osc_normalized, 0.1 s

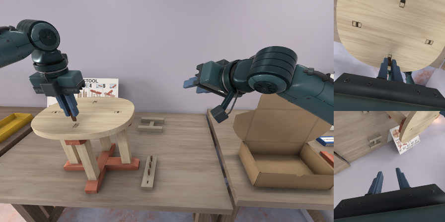R 513 -185 405, 84 29 -45, -7 89 45, 36. L 579 169 332, 8 -2 -100, -22 -98 0, 10. Base. Camera 117 -19 579, 84 -19 -51, -22 -98 0

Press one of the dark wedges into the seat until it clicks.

[0.000, 0.000, 0.000, 0.000, 0.000, 0.000, 0.34, 0.001, 0.004, 0.002, 0.000, 0.000, 0.000, 1.00, 0.000, 0.000, 0.000]
